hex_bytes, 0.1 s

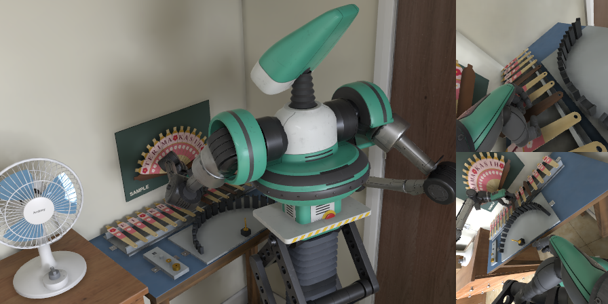R 176 907 1464, -79 23 -57, -40 53 75, 96, tips 15 -12 123, 21 106 124, 4 106 125, -13 107 122, -28 104 102. L -173 983 1710, 1 100 -1, -72 0 -69, 9, tips 18 -29 107, 18 -63 108, 7 -43 69, -10 -41 61, -21 -40 55. Base. Camera 1015, -2 42 91, 100 6 0

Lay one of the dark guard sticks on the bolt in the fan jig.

80080080080080080000080080080080080080080080080080080080080080080081980C76E7FF8007E3F1C800800800800800800800800800800800800800800800800800800
